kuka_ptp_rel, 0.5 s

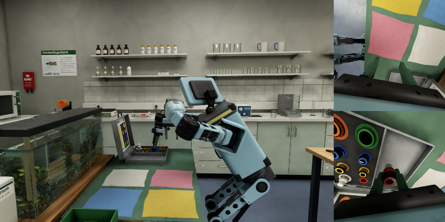R joints 126 38 -87 103 86 -81 33, 557 -138 125, 22 15 -96, -53 85 1, 31. L joints 143 48 -79 120 115 -104 -14, 400 199 254, 1 0 -100, 100 -1 1, 55. Torso joints 329. Base. Camera 313 1511 579, 9 -99 -12, -100 -9 -1

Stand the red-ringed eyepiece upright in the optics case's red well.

R: PTP_REL {A1 0.43, A2 -4.83, A3 -1.17, A4 -19.63, A5 -1.16, A6 0.02, A7 1.13}
R: GRIP(16.2)
L: PTP_REL {A1 0.07, A2 -0.01, A3 0.04, A4 -0.06, A5 0.06, A6 -0.06, A7 -0.01}
